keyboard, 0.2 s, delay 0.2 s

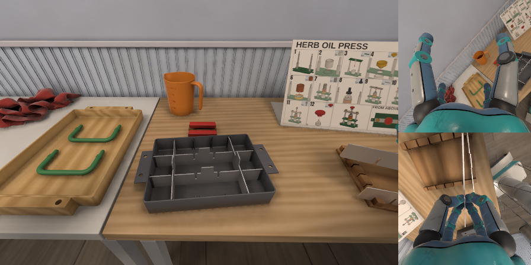R 409 217 223, 6 100 -3, -93 5 -36, 0, tips 0 -6 122, 6 0 122, 0 7 122, -7 0 122. L -244 -226 189, 39 29 87, 92 -16 -36, 126, tips 0 73 123, 73 0 123, 0 -73 123, -73 0 123. Base. Head -20 38. Camera 362, 0 62 79, 100 0 0

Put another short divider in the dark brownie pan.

R> a46 f1 w8 e8
